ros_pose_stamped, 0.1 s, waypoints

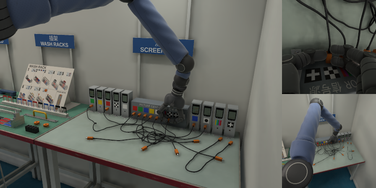R 483 -880 37, 21 16 -96, 45 86 24, 6, tips 0 -16 158, 15 11 158, -15 15 160. Base. Camera -601 -589 543, 95 -12 -30, -12 -99 2
pose: {position: {x: 0.4825, y: -0.8803, z: 0.0374}, orientation: {x: 0.245, y: 0.960, z: 0.105, w: 0.082}}
gripper: {position: 0.0064}
thumb: {thumb_x: 0.0000, thumb_y: -0.0159, thumb_z: 0.1578}
index: {index_x: 0.0152, index_y: 0.0110, index_z: 0.1581}
middle: {middle_x: -0.0152, middle_y: 0.0149, middle_z: 0.1595}
base: {forward: 0.0000, left: 0.0000, turn_left: 0.000}

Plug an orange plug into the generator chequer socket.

pose: {position: {x: 0.4820, y: -0.8804, z: 0.0372}, orientation: {x: 0.245, y: 0.960, z: 0.104, w: 0.081}}
gripper: {position: 0.0245}
thumb: {thumb_x: 0.0000, thumb_y: -0.0249, thumb_z: 0.1588}
index: {index_x: 0.0152, index_y: 0.0240, index_z: 0.1601}
middle: {middle_x: -0.0152, middle_y: 0.0229, middle_z: 0.1605}
base: {forward: -0.0001, left: 0.0001, turn_left: 0.000}
